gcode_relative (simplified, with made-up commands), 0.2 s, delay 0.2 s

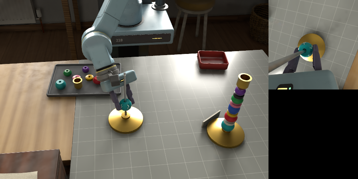R 720 -75 73, 54 29 -79, 46 -89 -1, 36. Camera 1293 -91 656, -74 8 -67, 10 100 0

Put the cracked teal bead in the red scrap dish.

G91 G1 X0.0 Y0.7 Z47.3 A0.0 B0.0 C0.0 S0.0
